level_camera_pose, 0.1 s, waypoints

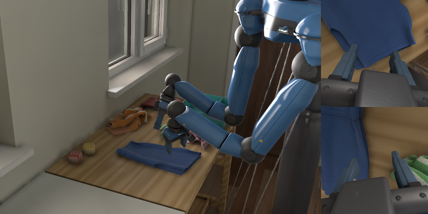R 18 780 1638, -29 93 -20, 5 22 97, 63. L 100 778 1424, 6 93 37, 85 -24 47, 62. Base. Camera 875, 2 39 92, 100 -4 0
R505695659471593480505522597063 L525694606506593537585476547062 B500500500

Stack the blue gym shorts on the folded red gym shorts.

R508696656476596483488514598063 L519695604503595530593487534062
